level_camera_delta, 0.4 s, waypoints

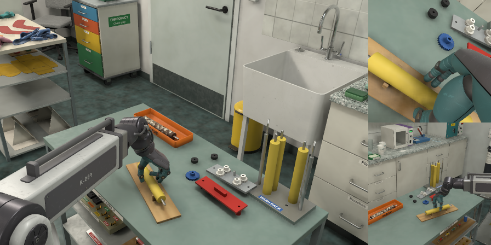R -97 773 988, -25 97 -6, 88 25 41, 46, tips 15 18 122, 24 78 123, 6 78 123, -8 31 78, -18 32 70. Base. Camera 818, 1 49 87, 100 -2 0

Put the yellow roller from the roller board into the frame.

R500508500500500500501t500500500i500500500m500500500r500500500l500500500 B500500500
